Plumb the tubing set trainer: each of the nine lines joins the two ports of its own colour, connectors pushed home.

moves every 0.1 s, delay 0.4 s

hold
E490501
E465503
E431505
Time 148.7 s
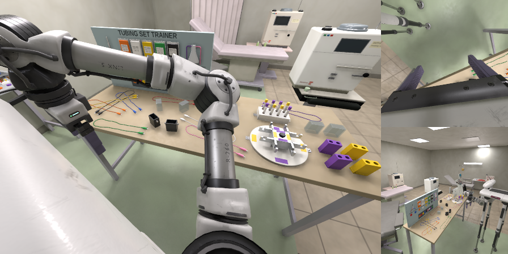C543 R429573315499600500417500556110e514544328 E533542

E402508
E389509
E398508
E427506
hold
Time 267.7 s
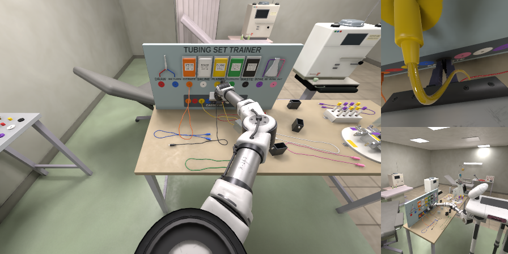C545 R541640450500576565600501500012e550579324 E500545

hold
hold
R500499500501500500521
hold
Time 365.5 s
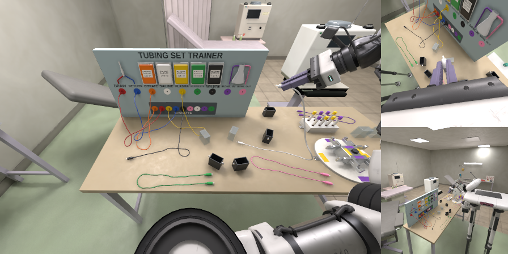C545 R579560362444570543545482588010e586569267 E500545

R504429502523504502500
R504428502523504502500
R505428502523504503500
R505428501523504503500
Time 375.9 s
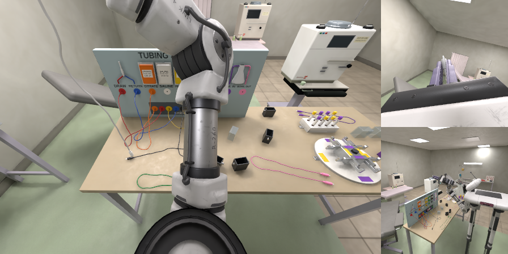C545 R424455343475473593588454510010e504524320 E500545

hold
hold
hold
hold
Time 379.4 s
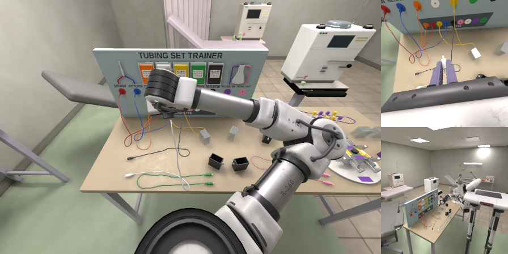C545 R481591359492578562599498516010e572570300 E500545

R531543541502505501500
R529542543502504501500
R526541545502504501500
R522539548502504500500
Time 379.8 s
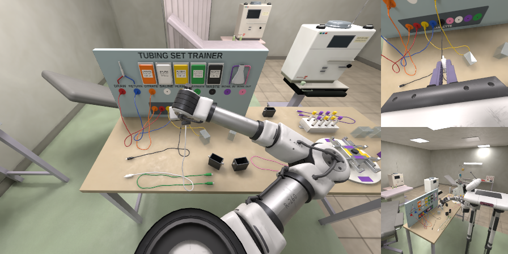C545 R493607371494577563599499511010e576580295 E500545

R517537551503504500500
R510531554503504500500
R504525553
R500517549
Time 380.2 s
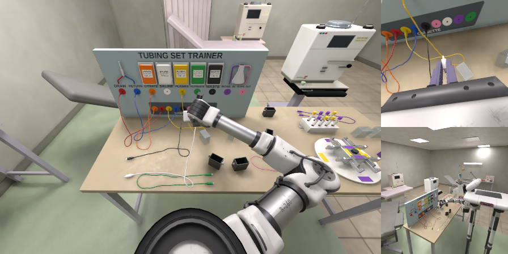C545 R505624388497576565600500505010e576591293 E500545

R499510542501501500500
R499503533
R499499525
R499498514
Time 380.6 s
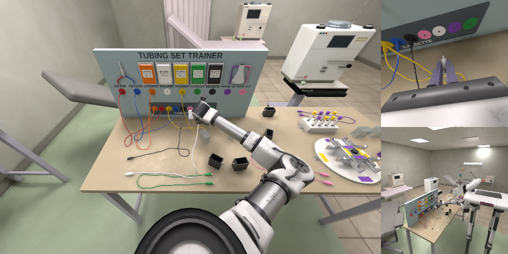C545 R510638408500575567600500500010e570599301 E500545

hold
hold
hold
R500499501
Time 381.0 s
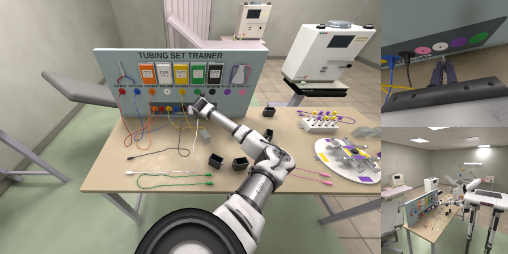C545 R510642422501574567600500499010e563599309 E500545

hold
hold
hold
R499498504
R498497507
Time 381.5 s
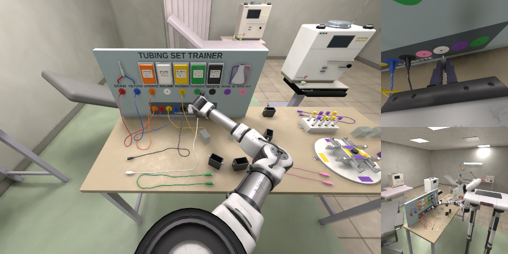C545 R510642423501574567600500499010e562599310 E500545

R498498508
R500499507
R500500505
R500500505
R500500505
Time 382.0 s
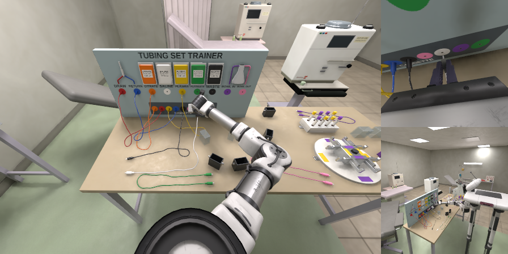C545 R509641425501574567600500499010e561598312 E500545

R500500507
R500501508
R500501508
R500501508
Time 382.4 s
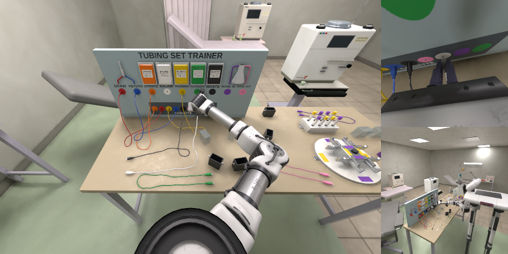C545 R509641427501574567600499499010e560598313 E500545

R500501508
R500501508
hold
hold
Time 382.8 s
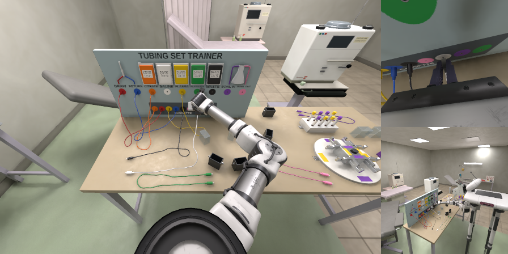C545 R509641428501575566600499499010e559598314 E500545

R500502508505500501500
R500502508507500501500
R500502510
R500502511504499500500
R500502513
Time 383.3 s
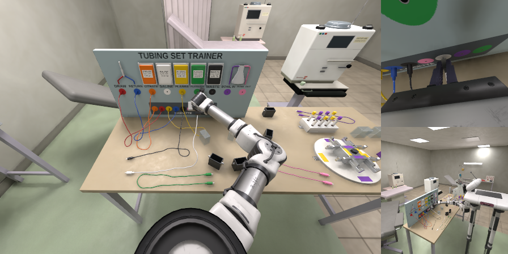C545 R509641428501575566600499499010e559598314 E500545

R500502514
R500502515
R500502516503500500500
R500501515
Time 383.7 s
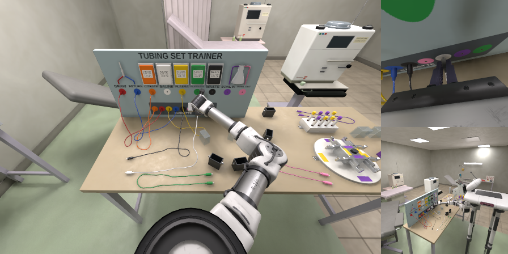C545 R509641428500573569600500499010e559599313 E500545

hold
hold
R500500506502500500500
R500499501500500500500
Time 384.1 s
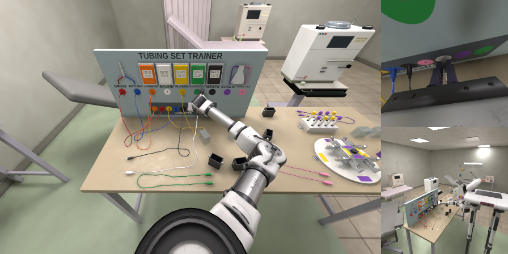C545 R509641429501573569600500499011e559599314 E500545

R500498500497500500500
R500497501494500500500
R500498503495500500500e495490507
R500498505
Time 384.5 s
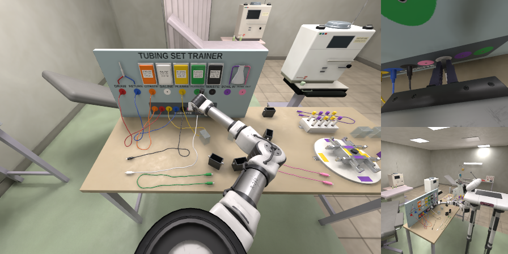C545 R509641429501573568600500499011e559599313 E500545

R500499507
R500499509
R500500512
R500500513
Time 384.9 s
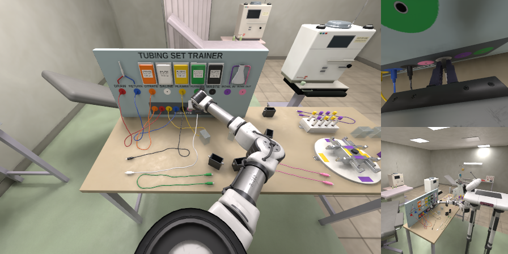C545 R509641429501578563600500499011e557596316 E500545

R500500514
hold
hold
R500499508
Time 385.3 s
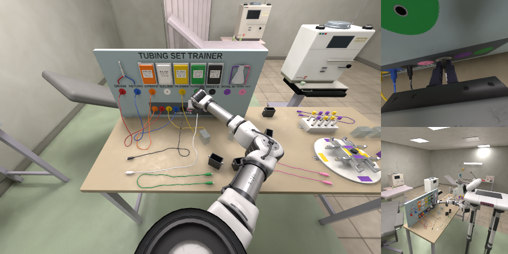C545 R509641430501579561600500499011e557596317 E500545

R500498504
R500498501
R500498499
hold
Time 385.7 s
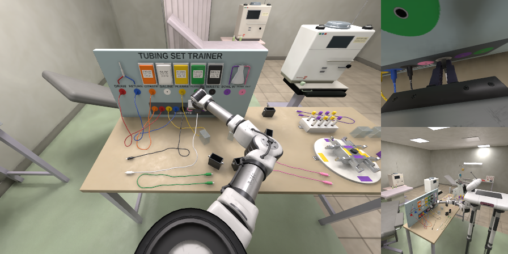C545 R509641429501579561600500499011e556595317 E500545

hold
R500497499501499500521
hold
R500497499500500500500
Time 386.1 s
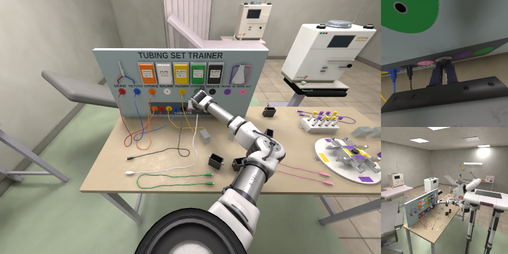C545 R509641428501578563600500499011e558596315 E500545

hold
hold
R500501499
R500500498
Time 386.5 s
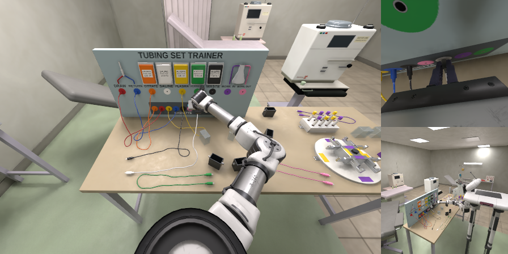C545 R509641428500577563600500500011e558596315 E500545

R500490490
R500479479
R500474463
R500477450
